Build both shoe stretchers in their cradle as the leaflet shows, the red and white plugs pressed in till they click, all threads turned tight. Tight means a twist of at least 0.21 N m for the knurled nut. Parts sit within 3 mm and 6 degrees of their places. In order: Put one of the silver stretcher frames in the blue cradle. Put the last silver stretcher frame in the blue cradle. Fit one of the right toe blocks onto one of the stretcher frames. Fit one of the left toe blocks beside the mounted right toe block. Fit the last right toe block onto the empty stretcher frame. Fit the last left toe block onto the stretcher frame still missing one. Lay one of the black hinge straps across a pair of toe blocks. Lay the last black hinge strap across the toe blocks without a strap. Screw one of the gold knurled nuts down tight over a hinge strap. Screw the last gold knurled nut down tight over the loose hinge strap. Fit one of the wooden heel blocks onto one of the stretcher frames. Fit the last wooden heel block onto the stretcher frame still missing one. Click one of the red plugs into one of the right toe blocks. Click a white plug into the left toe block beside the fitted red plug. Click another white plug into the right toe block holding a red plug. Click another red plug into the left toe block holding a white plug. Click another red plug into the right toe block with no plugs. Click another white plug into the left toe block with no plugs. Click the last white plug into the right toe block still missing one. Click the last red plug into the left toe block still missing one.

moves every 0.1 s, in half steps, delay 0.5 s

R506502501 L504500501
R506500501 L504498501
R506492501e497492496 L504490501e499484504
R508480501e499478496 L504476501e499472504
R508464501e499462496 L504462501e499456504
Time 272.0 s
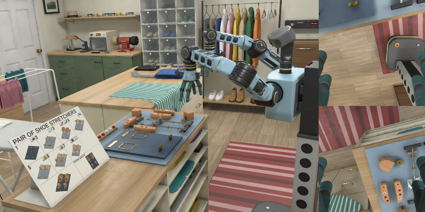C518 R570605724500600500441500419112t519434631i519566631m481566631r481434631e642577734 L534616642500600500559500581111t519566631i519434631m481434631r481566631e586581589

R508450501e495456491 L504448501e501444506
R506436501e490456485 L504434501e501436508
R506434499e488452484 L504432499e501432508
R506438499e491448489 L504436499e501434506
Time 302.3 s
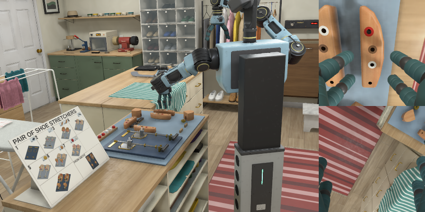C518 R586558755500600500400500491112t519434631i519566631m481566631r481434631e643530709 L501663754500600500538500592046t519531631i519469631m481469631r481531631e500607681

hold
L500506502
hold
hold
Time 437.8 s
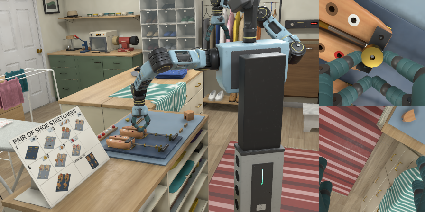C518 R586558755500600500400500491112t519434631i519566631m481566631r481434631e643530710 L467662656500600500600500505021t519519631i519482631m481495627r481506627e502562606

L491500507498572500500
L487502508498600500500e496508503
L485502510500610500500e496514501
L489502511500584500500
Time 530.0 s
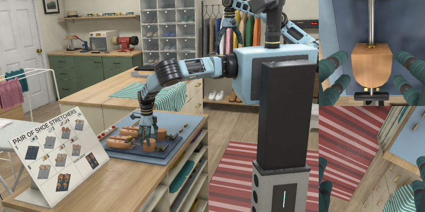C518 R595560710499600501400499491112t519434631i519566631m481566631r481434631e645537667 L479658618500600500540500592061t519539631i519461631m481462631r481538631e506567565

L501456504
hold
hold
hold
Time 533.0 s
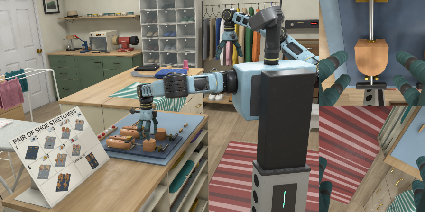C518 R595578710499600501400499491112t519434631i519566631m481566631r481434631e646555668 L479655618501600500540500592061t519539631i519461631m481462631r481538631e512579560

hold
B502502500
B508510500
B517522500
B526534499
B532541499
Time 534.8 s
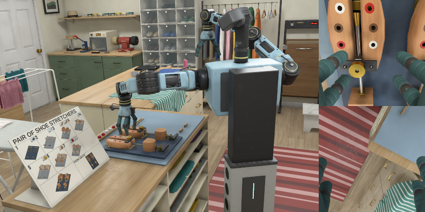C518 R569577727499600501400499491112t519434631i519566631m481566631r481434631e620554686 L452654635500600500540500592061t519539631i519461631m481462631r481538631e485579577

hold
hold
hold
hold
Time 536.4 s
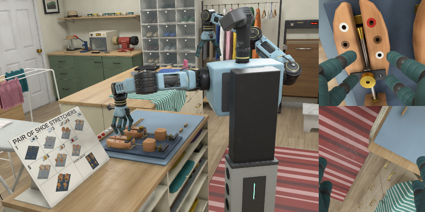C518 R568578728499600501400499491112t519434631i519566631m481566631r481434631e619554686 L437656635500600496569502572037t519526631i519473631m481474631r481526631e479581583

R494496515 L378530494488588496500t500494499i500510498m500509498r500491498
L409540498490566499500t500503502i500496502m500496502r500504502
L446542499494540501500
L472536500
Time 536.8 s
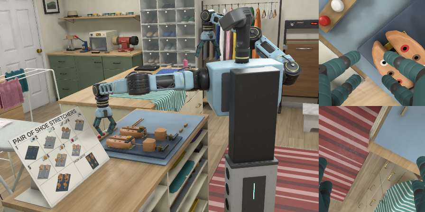C518 R568578728499600501400499491112t519434631i519566631m481566631r481434631e620554686 L417656634500600492596503529027t519522631i519478631m481478631r481521631e471585596

Lt500501500
Li500498500
L498506502
hold
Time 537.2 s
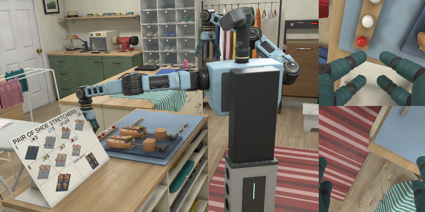C518 R568578728499600501400499491112t519434631i519566631m481566631r481434631e620554686 L399660632499599487599499484019t519519631i519484630m481483630r481517630e465590612

hold
hold
hold
hold
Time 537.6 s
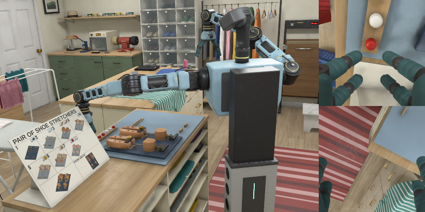C518 R568578728499600501400499491112t519434631i519566631m481566631r481434631e620554686 L396664632497599487598500478025t519521631i519479631m481479631r481520631e465591614

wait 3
L498510502
L496520501500502500500
L496528501
L498530502
L498530502
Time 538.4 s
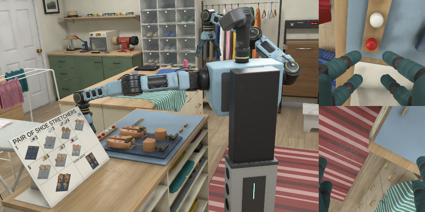C518 R568578728499600501400499491112t519434631i519566631m481566631r481434631e620554686 L396664632497599486598500478026t519521631i519479631m481479631r481520631e465591614

L500528502
L500524502
L500522502
L500518502
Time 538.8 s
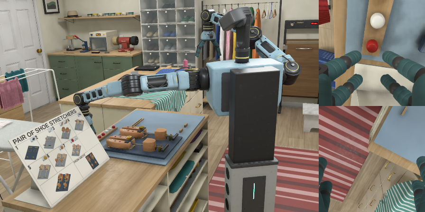C518 R568578728499600501400499491112t519434631i519566631m481566631r481434631e620554686 L396668632497599487597500477026t519521631i519479631m481479631r481520631e464592616

hold
L500508502
hold
hold
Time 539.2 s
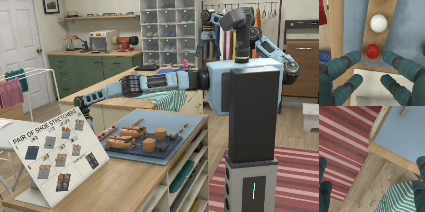C518 R568578728499600501400499491112t519434631i519566631m481566631r481434631e620554686 L396671631497599486597500477026t519521631i519479631m481479631r481520631e464593617

Lt500495500i500506500m500505500r500495500
hold
Lt500499500i500501500m500505500r500495500
Lt500501500m500505500r500495500
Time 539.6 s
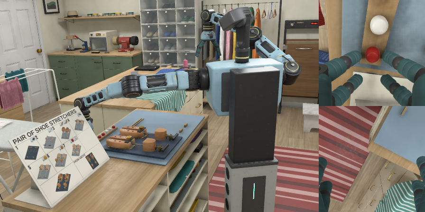C518 R568578728499600501400499491112t519434631i519566631m481566631r481434631e620554686 L396673631497599487597500477026t519521631i519479631m481479631r481520631e464593618

Lt500496499i500506498m500504499r500496499
Lt500493498i500511497m500507497r500493497
hold
Lt500494498i500510497m500506497r500494497
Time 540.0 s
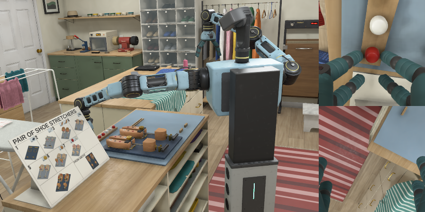C518 R568578728499600501400499491112t519434631i519566631m481566631r481434631e620554686 L396672631497599487597500477021t518518631i519481632m481484631r481516631e464593618

Lt500493498i500511496m500505498r500495498
Lt500492498i500512496m500505498r500495498
Li500513495m500505498r500495498
hold
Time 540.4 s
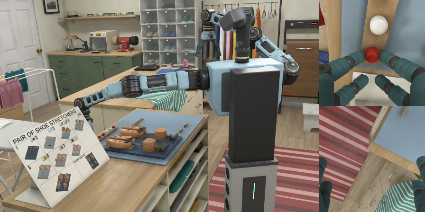C518 R568578728499600501400499491112t519434631i519566631m481566631r481434631e620554686 L396672631497599487597500477015t518516630i519484631m481491629r481509629e464593618

hold
L499492504
L499478504
L498456502
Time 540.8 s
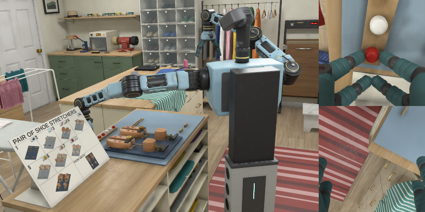C518 R568578728499600501400499491112t519434631i519566631m481566631r481434631e620554686 L396672631497599487597500477014t518515631i519484631m481493628r481506628e464593618

L502436502
L517420506500502500500e517476419
L541414509500506500500
L582432517500512500500
L622460524498516500500
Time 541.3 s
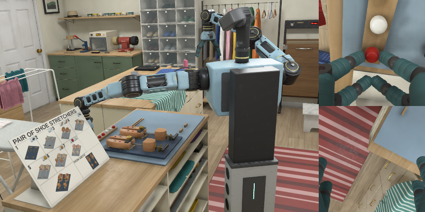C518 R568578728499600501400499491112t519434631i519566631m481566631r481434631e620554686 L396670632497599487597500477014t518515631i519485631m481493628r481506628e464592616

L651482530498520500500
L663494532498522500500e560466385
L641498529500520498500e555476404
L606502522501514496500e546484425
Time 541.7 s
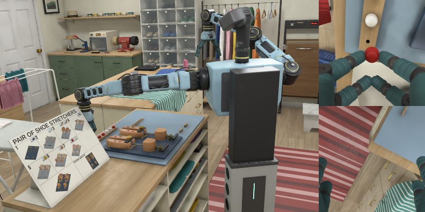C518 R568578728499600501400499491112t519434631i519566631m481566631r481434631e620554686 L401658633496599487597500475014t518515631i519485631m481493628r481506628e466588606

L563512514501508496500e533492448
L531520510
L513520506
hold
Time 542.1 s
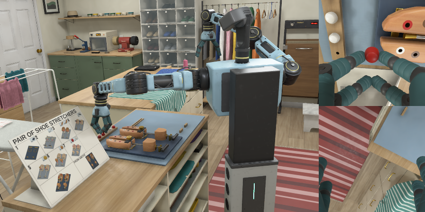C518 R568578728499600501400499491112t519434631i519566631m481566631r481434631e619555686 L425655637493599487593502463014t518515631i519485631m481493628r481506628e473583592

hold
hold
hold
hold
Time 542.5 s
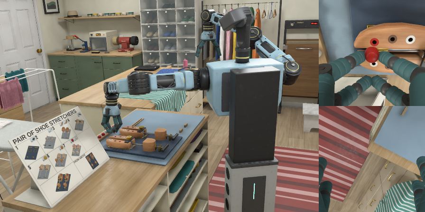C518 R568578728499600501400499491112t519434631i519566631m481566631r481434631e619554686 L431657638494599487592501461014t518515631i519485631m481493628r481506628e474583590

L499506504
L501510504
L501514504
L501514504
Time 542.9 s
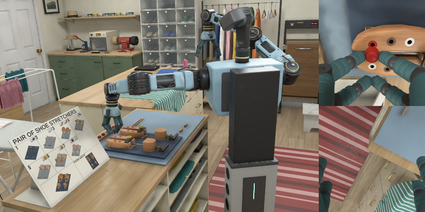C518 R568578728499600501400499491112t519434631i519566631m481566631r481434631e620554686 L431657638494599487592501461014t518515631i519485631m481493628r481506628e474583590

L501514504
L499514504
L499516504
L500518502
hold
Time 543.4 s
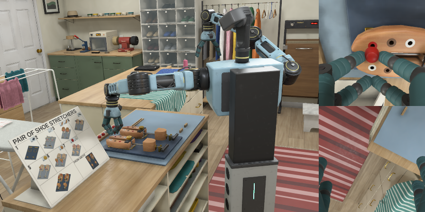C518 R568578728499600501400499491112t519434631i519566631m481566631r481434631e620554686 L431659638494599487592500461014t518515631i519485631m481493628r481506628e474583590

hold
hold
hold
Lt500494498i500510497m500503499r500497499
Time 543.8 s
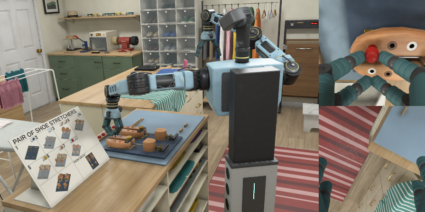C518 R568578728499600501400499491112t519434631i519566631m481566631r481434631e620554686 L431661639494599487592500461014t518515631i519485631m481493628r481506628e473583591

L499500504t500498499i500503499m500501499r500499499
L499498504t500501500i500499500m500499500r500501500
L499496504t500503500i500497500m500497500r500503500
L499492504t500503500i500497500m500497500r500503500
L499488504t500499500i500501500m500494503r500506503
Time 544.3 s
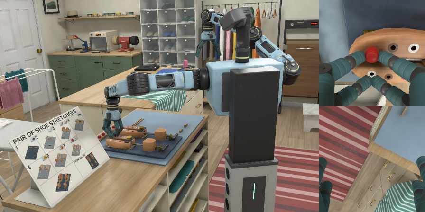C518 R568578728499600501400499491112t519434631i519566631m481566631r481434631e620554686 L431662638494599487592501461014t518515631i519485631m481493628r481506628e473584591

L499488504t500493498i500510497m500503500r500497500
L499490504t500486495i500521492m500515494r500485494
Lt500498499i500503499m500501500r500499500
Lt500504502i500494503m500492503r500508503
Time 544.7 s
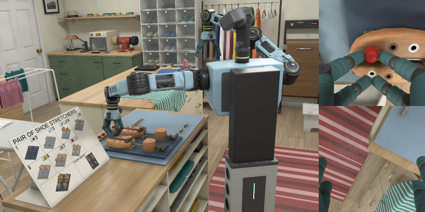C518 R568578728499600501400499491112t519434631i519566631m481566631r481434631e620554686 L431661639494599487592501461019t518518631i519482631m481491628r481509628e473583591

L500500502i500491504
Lt500499502i500498502m500498502r500502502
Lt500496498i500508497m500509497r500491497
Lt500498500i500502500m500502500r500498500
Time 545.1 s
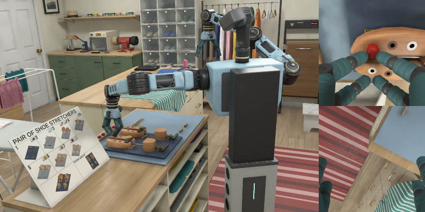C518 R568578728499600501400499491112t519434631i519566631m481566631r481434631e620554686 L431659639494599487592501461000t518509628i519494627m481493628r481506628e474583591

Lt500492497i500512495m500511495r500489495
L501504504t500501502i500498502m500497502r500503502
L501512504t500497499i500506498m500507498r500494498
L502522502t500503501i500495502m500496502r500504502
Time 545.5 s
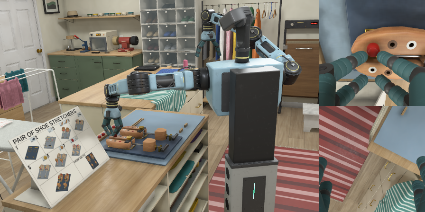C518 R568578728499600501400499491112t519434631i519566631m481566631r481434631e620554686 L431659639494599487592501461006t518512630i519489630m481489630r481510630e474583591

L500526502t500502501
L500528502i500495502
Lt500503501i500496502
L498524502i500496502
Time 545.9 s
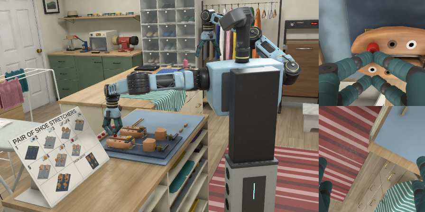C518 R568578728499600501400499491112t519434631i519566631m481566631r481434631e620554686 L431660639494599487592501461000t518509630i519493629m481493630r481507630e474583591

R488496517500500500500 Lt501504502r500501500
Li500496503
R487496519 Lt500502501i500499501m500504499r500496499
Lt500498500i500505499m500509497r500491497
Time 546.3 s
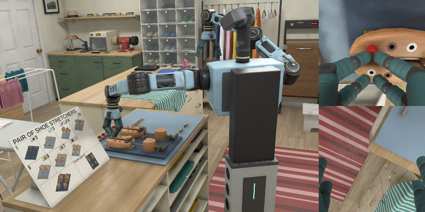C518 R569578727499600501400499491112t519434631i519566631m481566631r481434631e619554686 L432661639494599488592501461002t518509630i519491630m481490631r481510631e473583591

Lt500496499i500508497m500512495r500488495
Lm500508496r500491496
L498520502t500497499i500506498m500505497r500494497
L498512502
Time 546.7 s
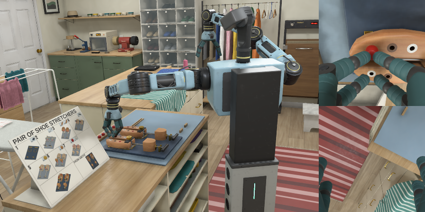C518 R569578727499600501400499491112t519434631i519566631m481566631r481434631e620554686 L432661639494599489592501461002t518509630i519491629m481489631r481511631e473583591

L498502502t500498500m500505498r500495498
L498496502t500499500i500503499m500502499r500498499e523496465
L498488502496500499500t500503501i500499501m500497500r500504500
L498480502t500505501i500495502m500493501r500507501
L498472502t500509501i500490502m500489501r500511501
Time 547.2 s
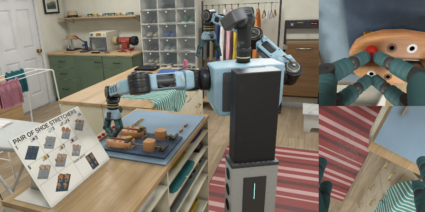C518 R569578727499600501400499491112t519434631i519566631m481566631r481434631e619554686 L432661639494599489592501461002t518509629i519490629m481494629r481506629e473583591

L485472504500498500500t500510501i500489501m500488501r500512501
L467480506500494500500i500492501
L426490508500488500500
L388498511498484500500
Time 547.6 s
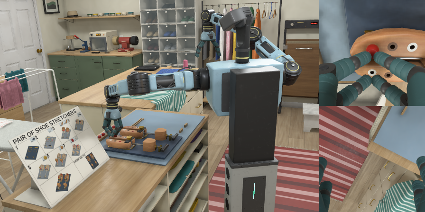C518 R568578728499600501400499491112t519434631i519566631m481566631r481434631e619555686 L431659639495599487592500461007t518513630i519489630m481489630r481511630e474584591

L361504514498480500500e472524557
L353510513500478502500i500499500
L377524512500480502500
L408538508499486504500
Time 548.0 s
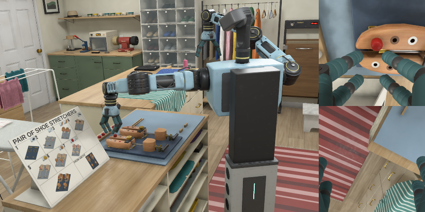C518 R568578728499600501400499491112t519434631i519566631m481566631r481434631e620554686 L427656639495599487593500464024t518521631i519480631m481480631r481520631e473583592

L445540505
L471536504
L488524502
hold
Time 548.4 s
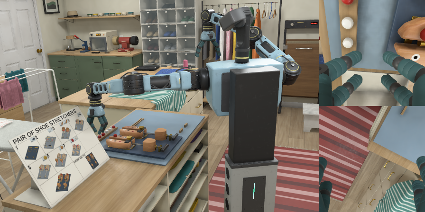C518 R567578728499600501400499491112t519434631i519566631m481566631r481434631e620554686 L406657640498599487597498474026t518521631i519479631m481479631r481521631e466588608

hold
hold
hold
L499522504
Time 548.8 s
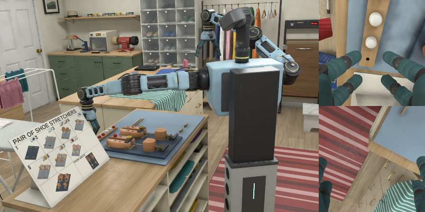C518 R568578728499600501400499491112t519434631i519566631m481566631r481434631e620554686 L399663641498599486597499477026t518521631i519479631m481479631r481521631e464591616

R494496513 L499540504
L500546502
L500538502
L500530502
L500524502
